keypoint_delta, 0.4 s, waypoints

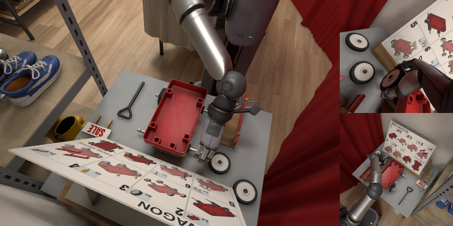R 111 552 211, -6 100 3, -38 0 -92, 65, tips 13 2 105, 18 79 106, 4 80 105, -11 74 102. Base. Camera 653, 0 86 51, 100 0 0

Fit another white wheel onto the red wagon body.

R503547497495500487505499513t501526499i499483500m500490499r500500500
